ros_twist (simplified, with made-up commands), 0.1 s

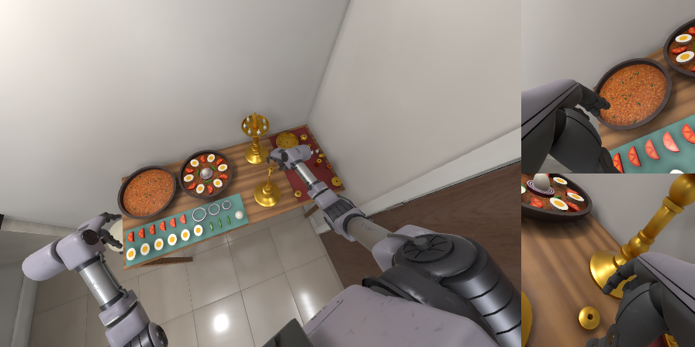R 542 -358 888, -2 12 -99, 98 21 0, 39, tips 15 10 124, 24 83 126, 5 44 74, -11 40 66, -27 37 59. L 584 361 1063, -7 -3 -100, -99 11 6, 96, tips 15 12 123, 26 -105 124, 5 -106 125, -16 -106 122, -40 -102 103. Base. Camera 210 -35 1744, 35 -24 -90, -57 -82 0

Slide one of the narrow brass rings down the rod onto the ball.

right_twist: {linear: {x: 0.047, y: -0.035, z: -0.035}, angular: {x: -0.03, y: -0.03, z: -0.02}}
right_gripper: {position: 0.039}
right_thumb: {thumb_x: 0.000, thumb_y: 0.000, thumb_z: 0.000}
right_index: {index_x: 0.000, index_y: 0.000, index_z: 0.000}
right_middle: {middle_x: 0.000, middle_y: 0.000, middle_z: 0.000}
right_ring: {ring_x: 0.000, ring_y: 0.000, ring_z: 0.000}
right_little: {little_x: 0.000, little_y: 0.000, little_z: 0.000}
left_twist: {linear: {x: 0.000, y: 0.000, z: 0.000}, angular: {x: 0.00, y: 0.00, z: 0.00}}
left_gripper: {position: 0.096}
left_thumb: {thumb_x: 0.000, thumb_y: 0.000, thumb_z: 0.000}
left_index: {index_x: 0.000, index_y: 0.000, index_z: 0.000}
left_middle: {middle_x: 0.000, middle_y: 0.000, middle_z: 0.000}
left_ring: {ring_x: 0.000, ring_y: 0.000, ring_z: 0.000}
left_little: {little_x: 0.000, little_y: 0.000, little_z: 0.000}
cmd_vel: {linear: {x: 0.000, y: 0.000}, angular: {z: 0.00}}
